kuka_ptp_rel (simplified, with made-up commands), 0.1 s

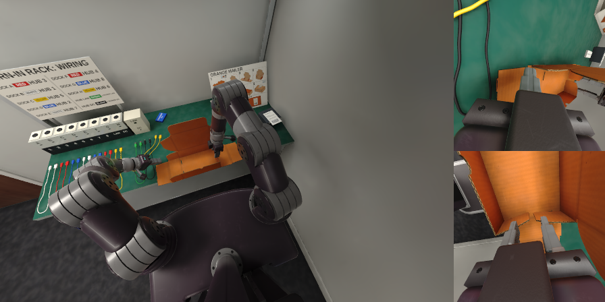R joints -10 52 15 98 25 15 -106, 449 -99 878, 2 11 -99, 100 2 2, 42. L joints 26 54 61 33 61 54 -67, 514 237 849, 29 -64 -71, -1 -74 67, 0. Torso joints 798. Base. Camera 4 -22 1657, 48 -16 -86, -32 -95 0

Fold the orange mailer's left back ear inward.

R: PTP_REL {A1 0.03, A2 0.30, A3 -0.15, A4 0.01, A5 0.34, A6 -0.14, A7 -0.38}
R: GRIP(41.6)
L: PTP_REL {A1 -0.98, A2 4.74, A3 -8.69, A4 4.40, A5 0.83, A6 -0.14, A7 -0.12}
L: GRIP(0.3)
SET_torso({t1 1.4})
